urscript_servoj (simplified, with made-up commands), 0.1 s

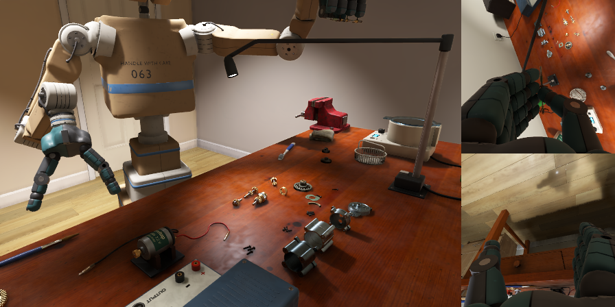R joints 1 30 132 26 -98 -70, 446 -320 739, 44 0 -90, 0 100 0, 156, tips 0 -96 181, 43 93 184, 14 93 184, -14 93 184, -43 93 184. L joints 69 55 88 63 -110 15, 663 348 1192, 61 -20 -77, -76 10 -64, 0, tips 0 12 180, 43 -8 183, 14 -8 183, -14 -8 183, -43 -8 183. Torso joints 388. Camera 1247 -300 1094, -83 46 -33, 48 87 0
right: servoj([0.0126, 0.5287, 2.3104, 0.4548, -1.7128, -1.2208])
right: rq_move(0)
right: set_thumb([0.000, -0.096, 0.181])
right: set_index([0.043, 0.093, 0.184])
right: set_middle([0.014, 0.093, 0.184])
right: set_ring([-0.014, 0.093, 0.184])
right: set_little([-0.043, 0.093, 0.184])
left: servoj([1.2126, 0.9526, 1.5381, 1.0935, -1.9203, 0.2579])
left: rq_move(255)
left: set_thumb([0.000, 0.012, 0.180])
left: set_index([0.043, -0.008, 0.183])
left: set_middle([0.014, -0.008, 0.183])
left: set_ring([-0.014, -0.008, 0.183])
left: set_little([-0.043, -0.008, 0.183])
set_torso([0.388])

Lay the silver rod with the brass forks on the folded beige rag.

right: servoj([0.0128, 0.5311, 2.3109, 0.4573, -1.7123, -1.2190])
left: servoj([1.1788, 0.9790, 1.5545, 1.1274, -1.9135, 0.2648])
left: set_thumb([0.000, 0.010, 0.179])
left: set_index([0.043, -0.007, 0.183])
left: set_ring([-0.014, -0.005, 0.182])
left: set_little([-0.043, -0.007, 0.183])
